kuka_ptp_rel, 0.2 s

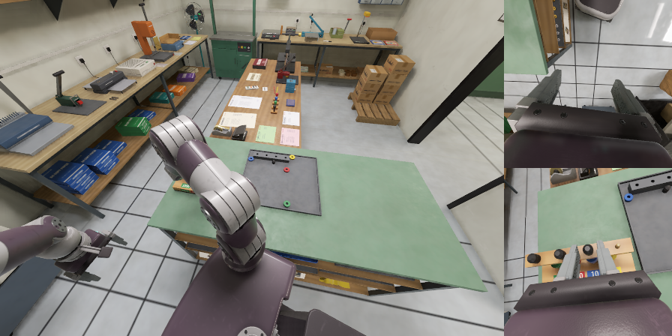R joints 19 7 50 95 -91 36 -41, 411 -451 187, 17 -69 -71, -97 -24 0, 33. L joints -25 35 -7 107 0 44 31, 435 12 212, 0 0 -100, -11 99 0, 94. Torso joints 751. Base. Head -65 50. Camera -24 -72 802, 27 -58 -77, -90 -43 0

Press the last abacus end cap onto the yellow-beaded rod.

R: PTP_REL {A1 4.61, A2 -2.66, A3 -2.63, A4 3.73, A5 1.33, A6 -4.41, A7 -5.71}
R: GRIP(36.3)
L: PTP_REL {A1 -0.06, A2 0.08, A3 -0.02, A4 -0.11, A5 -0.03, A6 0.08, A7 0.08}
